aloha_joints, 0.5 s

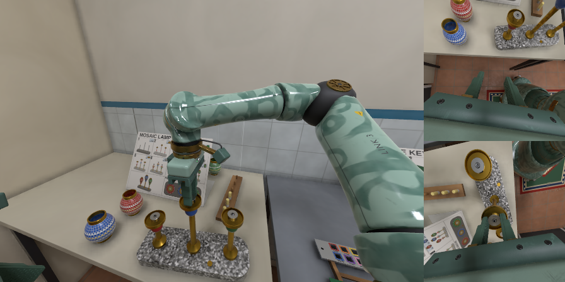R joints 148 39 -117 109 152 -100 50, 471 -183 223, 0 0 -100, -66 75 0, 25. L joints 88 42 -55 123 119 -105 -134, 484 97 180, 23 -45 -86, -89 -46 0, 45. Torso joints 208. Base. Head -36 20. Camera 202 -55 481, 76 -55 -34, -59 -81 0
[1.530, 0.741, -0.953, 2.145, 2.069, -1.840, -2.332, 0.41, 2.577, 0.685, -2.039, 1.909, 2.660, -1.749, 0.870, 0.23, 0.208, 0.000, 0.000, 0.000, -0.628, 0.350]

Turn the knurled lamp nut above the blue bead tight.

[1.530, 0.741, -0.953, 2.144, 2.069, -1.840, -2.333, 0.41, 2.582, 0.684, -2.046, 1.909, 2.662, -1.745, 0.894, 0.36, 0.208, 0.000, 0.000, 0.000, -0.626, 0.351]
